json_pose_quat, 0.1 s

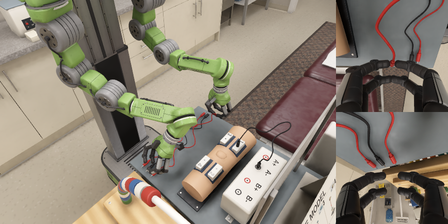R 443 -198 798, -22 -58 -78, 93 -36 0, 22, tips 19 -19 131, 18 19 131, -18 19 131, -18 -19 131. L 470 212 798, 0 4 -100, -100 0 0, 7, tips 18 12 130, 18 -11 130, -18 -7 130, -18 5 131. Base. Camera 870 -447 1566, -54 47 -70, 71 70 -7
{"right": {"position": [0.443, -0.198, 0.798], "rotation": [0.188, 0.779, 0.533, -0.272], "gripper": 0.022, "thumb": [0.019, -0.019, 0.131], "index": [0.018, 0.019, 0.131], "middle": [-0.018, 0.019, 0.131], "ring": [-0.018, -0.019, 0.131]}, "left": {"position": [0.470, 0.212, 0.798], "rotation": [0.014, -0.707, 0.707, 0.012], "gripper": 0.007, "thumb": [0.018, 0.012, 0.130], "index": [0.018, -0.011, 0.130], "middle": [-0.018, -0.007, 0.130], "ring": [-0.018, 0.005, 0.131]}, "base": [0.000, 0.000, 0.000]}

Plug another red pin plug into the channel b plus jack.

{"right": {"position": [0.443, -0.196, 0.787], "rotation": [0.216, 0.764, 0.518, -0.317], "thumb": [0.018, -0.018, 0.131], "index": [0.018, 0.020, 0.131]}, "left": {"position": [0.470, 0.213, 0.798], "gripper": 0.000, "thumb": [0.018, 0.009, 0.129], "index": [0.018, -0.004, 0.126], "middle": [-0.018, 0.001, 0.127], "ring": [-0.018, -0.003, 0.126]}}
